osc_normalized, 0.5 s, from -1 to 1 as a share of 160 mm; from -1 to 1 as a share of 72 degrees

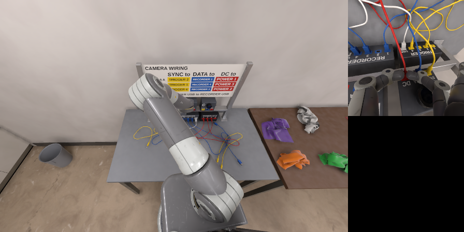R 686 37 170, 53 16 -84, 11 96 25, 4, tips 0 -16 159, 30 126 156, 0 11 161, -30 126 155. Base. Camera 12 146 988, 61 -9 -79, -14 -99 0

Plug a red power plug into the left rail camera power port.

[-0.103, 0.009, 0.011, 0.000, 0.000, 0.000, 0.87, 0.000, -0.137, 0.075, 0.000, 0.000, 0.000, 0.000, 0.193, 0.123, 0.000, 0.000, 0.000, 0.000, 0.000, 0.000]
